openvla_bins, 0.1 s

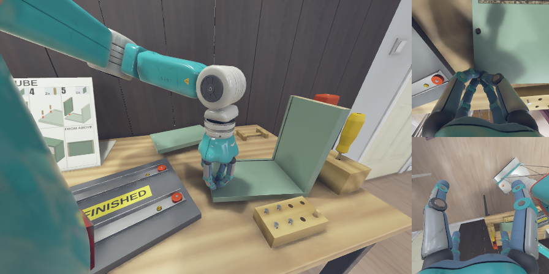R 482 -106 -338, 0 90 43, -70 -31 65, 126, tips 0 -73 123, 72 0 123, 0 72 123, -72 0 123. L 25 105 336, -1 90 44, 63 -33 70, 6, tips 0 6 125, 10 0 125, 0 -13 127, -8 0 125. Base. Head 46 26. Camera 288, 0 -90 -43

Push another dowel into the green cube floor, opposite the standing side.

128 128 128 128 128 128 255 128 128 128 128 128 128 128 128 128 128 128 128 135 125 122 128 126 127 25 128 130 128 130 128 128 128 126 127 126 128 128 128 128 128 128 128
